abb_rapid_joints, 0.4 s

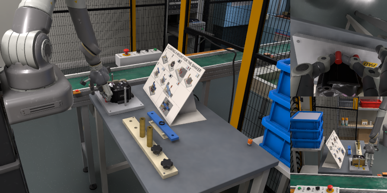R joints -56 43 -11 126 -32 0 -16, 411 309 853, 23 6 -97, -12 99 3, 12, tips 0 -19 175, 30 94 176, 0 16 177, -30 103 173. Torso joints 855. Camera -8 -848 1489, 44 77 -46, 87 -49 1
MoveAbsJ [-55.8,43.3,-11.0,125.6,-32.4,0.4,-16.2], vmax, fine, tool0;
g_MoveTo 12.3;
Set_thumb [0.0,-19.4,175.2];
Set_index [30.3,94.4,176.3];
Set_middle [0.0,16.3,177.4];
Set_ring [-30.3,103.2,173.3];
Set_torso [854.6];

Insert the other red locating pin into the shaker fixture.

MoveAbsJ [-55.3,42.7,-10.1,125.2,-31.9,2.4,-15.8], vmax, fine, tool0;
g_MoveTo 17.1;
Set_thumb [0.0,-22.8,175.4];
Set_index [30.3,94.9,176.2];
Set_middle [0.0,18.8,177.6];
Set_ring [-30.3,104.2,173.3];
